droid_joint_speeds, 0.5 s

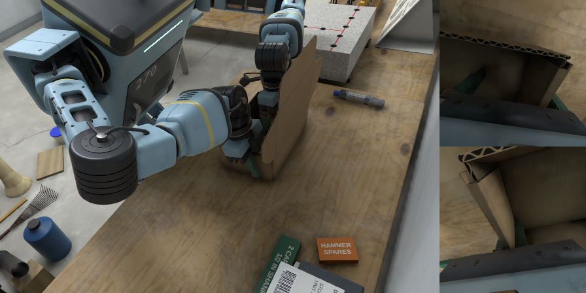R joints 122 35 -107 120 67 -76 93, 472 -127 24, 29 -1 -96, 5 100 0, 9. L joints 107 28 -89 112 74 -89 78, 448 78 15, 7 0 -100, 10 100 0, 109. Torso joints 368. Base. Camera 726 -612 658, -42 58 -70, 87 47 -14

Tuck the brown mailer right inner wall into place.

[-0.07, -0.01, -0.03, -0.03, -0.08, 0.04, 0.00, 0.78, 0.00, 0.00, 0.00, -0.01, 0.00, 0.00, -0.01, 0.00, -0.001, 0.000, 0.000, 0.000]
